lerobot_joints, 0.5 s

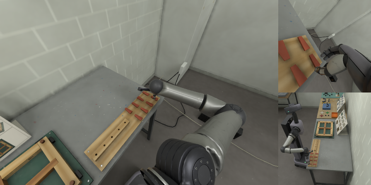R joints 127 107 46 122 -140 -86 87, 368 -446 48, 0 1 -100, 41 -91 0, 31, tips 12 17 105, 20 61 105, 5 61 105, -8 34 55. Torso joints 775. Base. Head -43 48. Camera 107 -57 588, 49 -46 -74, -68 -73 0
{"j1.pos": 127.4, "j2.pos": 107.4, "j3.pos": 46.4, "j4.pos": 122.4, "j5.pos": -139.6, "j6.pos": -86.3, "j7.pos": 86.6, "grip.pos": 39, "thumb_x.pos": 12.4, "thumb_y.pos": 17.2, "thumb_z.pos": 104.6, "index_x.pos": 20.2, "index_y.pos": 60.9, "index_z.pos": 105.1, "middle_x.pos": 5.0, "middle_y.pos": 61.4, "middle_z.pos": 105.4, "ring_x.pos": -8.4, "ring_y.pos": 33.8, "ring_z.pos": 55.1, "t1.pos": 774.9, "forward.pos": 0.0, "left.pos": 0.0, "turn_left.pos": 0.0, "pan.pos": -43.2, "tilt.pos": 48.0}

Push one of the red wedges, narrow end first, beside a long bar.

{"j1.pos": 128.7, "j2.pos": 102.7, "j3.pos": 43.6, "j4.pos": 120.3, "j5.pos": -137.6, "j6.pos": -94.0, "j7.pos": 101.0, "grip.pos": 39, "thumb_x.pos": 12.2, "thumb_y.pos": 17.2, "thumb_z.pos": 104.2, "index_x.pos": 20.3, "index_y.pos": 60.7, "index_z.pos": 105.2, "middle_x.pos": 5.0, "middle_y.pos": 61.3, "middle_z.pos": 104.7, "ring_x.pos": -8.4, "ring_y.pos": 33.8, "ring_z.pos": 55.2, "t1.pos": 774.9, "forward.pos": -0.1, "left.pos": 0.1, "turn_left.pos": 0.0, "pan.pos": -43.2, "tilt.pos": 48.0}
